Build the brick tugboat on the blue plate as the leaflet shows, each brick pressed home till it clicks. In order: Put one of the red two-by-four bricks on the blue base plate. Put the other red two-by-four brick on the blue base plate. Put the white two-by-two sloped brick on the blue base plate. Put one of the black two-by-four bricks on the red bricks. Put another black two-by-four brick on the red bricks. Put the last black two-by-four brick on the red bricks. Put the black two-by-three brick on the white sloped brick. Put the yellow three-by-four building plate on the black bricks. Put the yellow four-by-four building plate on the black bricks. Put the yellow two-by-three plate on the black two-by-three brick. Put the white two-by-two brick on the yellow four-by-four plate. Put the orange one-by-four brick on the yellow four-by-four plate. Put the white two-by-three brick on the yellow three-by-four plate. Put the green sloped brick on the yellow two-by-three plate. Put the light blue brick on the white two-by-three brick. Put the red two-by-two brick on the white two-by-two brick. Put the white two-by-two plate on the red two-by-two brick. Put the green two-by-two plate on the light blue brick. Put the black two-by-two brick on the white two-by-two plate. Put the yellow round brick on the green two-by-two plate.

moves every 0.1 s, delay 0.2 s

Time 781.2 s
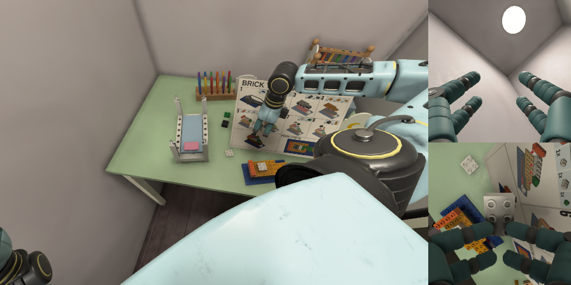C557 R552622344500600500547500588012t519486610i519514609m481511607r481489608e611542303 L427540252515405527581527552046t519531631i519469631m481469631r481531631e462610177 E466557

B483487447
B486489457
Rt500503498i500497499 B489492468
B494495480
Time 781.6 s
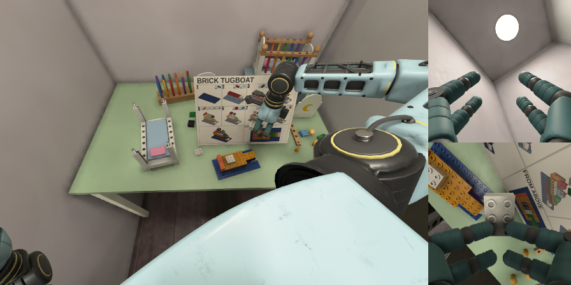C557 R552622344500600500547500588012t519486610i519514609m481511607r481489608e611542303 L427539252515405527581527552046t519531631i519468631m481469631r481531631e462610178 E466557

hold
hold
hold
hold
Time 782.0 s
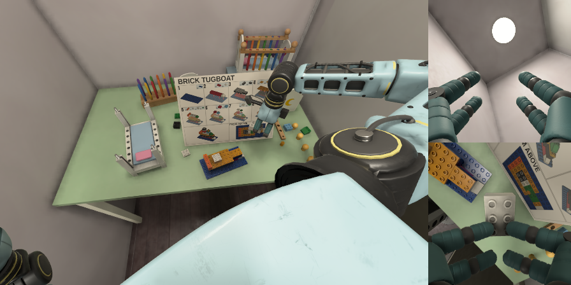C557 R552622344500600500547500588012t519487609i519515610m481511607r481489608e610542303 L427539252515405527581527552046t519531631i519469631m481469631r481531631e462610178 E466557

hold
hold
Rt500502499i500496497
hold
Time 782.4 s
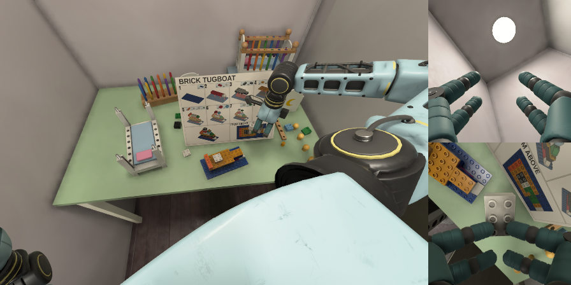C557 R552622344500600500547500588012t519487609i519515610m481511607r481489608e611542303 L427540252515405527581527552046t519531631i519468631m481469631r481531631e462610178 E466557

hold
R498492498500498500500
R494484497500494500500
R486486493500487500500
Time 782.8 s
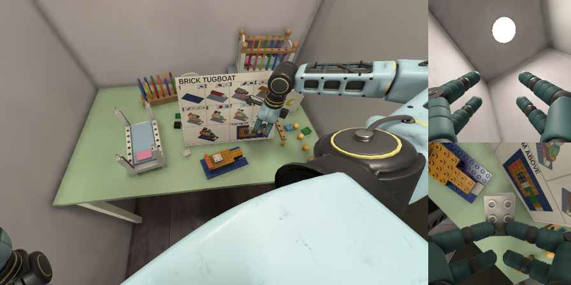C557 R552622344500600500547500588012t519487609i519515610m481511608r481489608e611542303 L427540252515405527581527552046t519531631i519468631m481469631r481531631e463610178 E466557

R477496489500479500500
R465511484500468500500
R456522480500460500500
R451529477500455500500
